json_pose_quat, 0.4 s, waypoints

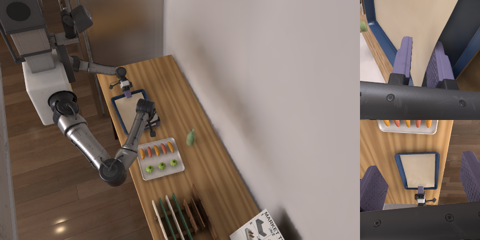R 395 -347 1278, 5 7 -100, -99 -14 -6, 94. L 429 207 897, 3 -83 -55, -2 55 -83, 22. Base. Camera 137 -1236 2579, 26 54 -80, 93 -38 5
{"right": {"position": [0.395, -0.347, 1.278], "rotation": [0.042, -0.757, 0.653, 0.003], "gripper": 0.094}, "left": {"position": [0.429, 0.207, 0.897], "rotation": [0.009, -0.017, 0.881, -0.473], "gripper": 0.022}, "base": [0.000, 0.000, 0.000]}

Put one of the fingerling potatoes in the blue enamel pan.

{"left": {"position": [0.429, 0.244, 0.945], "rotation": [-0.012, -0.059, 0.893, -0.445]}}
